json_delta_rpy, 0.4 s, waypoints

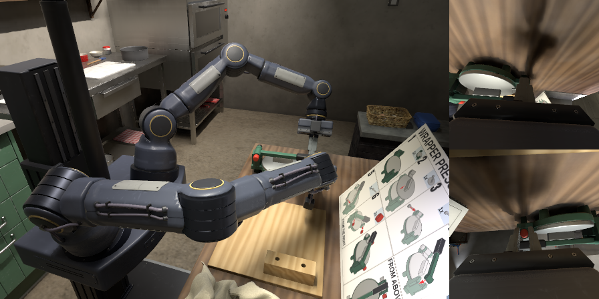R 560 240 48, -5 81 -58, -100 -7 0, 17. L 554 342 51, 3 -56 -83, 100 6 -1, 0. Base. Camera 544 -548 562, -28 82 -50, 95 31 -1

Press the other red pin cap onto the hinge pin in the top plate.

{"right": {"position": {"x": -0.4, "y": -4.1, "z": -1.1}, "rotation": {"roll": -0.1, "pitch": 0.0, "yaw": 0.1}, "grip": 0.00}, "left": {"position": {"x": -0.3, "y": 6.6, "z": -0.7}, "rotation": {"roll": -0.6, "pitch": 0.0, "yaw": -0.1}}}
